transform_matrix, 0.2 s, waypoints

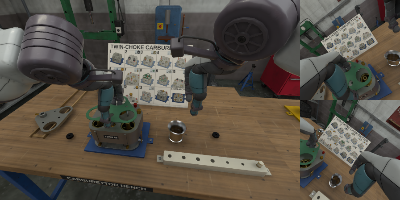R 718 -210 1043, 0 0 -100, 99 15 0, 23, tips 21 28 153, 22 88 155, 8 54 93. L 703 30 995, 2 2 -100, -100 -5 -2, 77, tips 22 -7 153, 30 -103 154, 6 -105 155. Camera 385 -147 1284, 80 14 -59, 16 -99 -1
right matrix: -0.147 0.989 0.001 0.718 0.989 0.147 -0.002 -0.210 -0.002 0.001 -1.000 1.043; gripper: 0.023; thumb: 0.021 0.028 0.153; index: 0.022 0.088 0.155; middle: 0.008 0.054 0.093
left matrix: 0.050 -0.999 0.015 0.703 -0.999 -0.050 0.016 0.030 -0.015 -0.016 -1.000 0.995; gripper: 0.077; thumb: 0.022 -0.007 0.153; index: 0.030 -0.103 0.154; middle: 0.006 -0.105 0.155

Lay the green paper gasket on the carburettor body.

right matrix: -0.148 0.989 0.002 0.718 0.989 0.148 -0.002 -0.210 -0.002 0.001 -1.000 1.044; gripper: 0.024; thumb: 0.021 0.027 0.153; middle: 0.009 0.054 0.093
left matrix: 0.041 -0.999 0.015 0.702 -0.999 -0.041 0.016 0.031 -0.015 -0.016 -1.000 0.986; gripper: 0.062; thumb: 0.022 -0.012 0.153; index: 0.030 -0.099 0.154; middle: 0.006 -0.104 0.155
